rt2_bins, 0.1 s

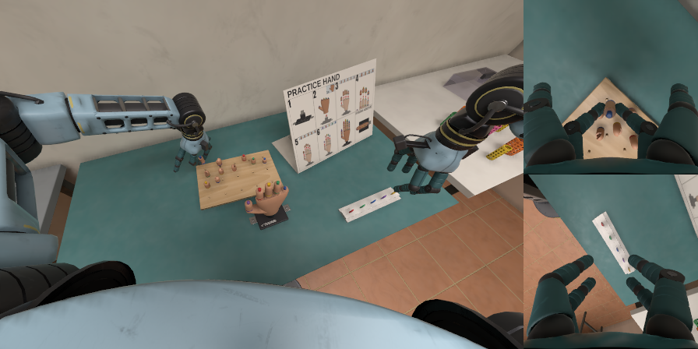R 390 -317 201, 0 0 -100, 100 -4 0, 45, tips 19 -31 131, 19 31 131, -19 31 131, -19 -31 131. L 503 280 75, 11 23 -97, 91 -42 0, 112, tips 19 84 122, 19 -84 122, -19 -15 131, -19 13 131. Base. Camera 124 8 566, 55 6 -83, 10 -99 0

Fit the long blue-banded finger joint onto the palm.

0 128 128 128 128 128 128 151 128 128 128 128 128 128 128 128 128 128 128 128 125 109 141 128 128 138 0 128 128 128 128 128 128 128 128 128 128 128 128 128 128 128
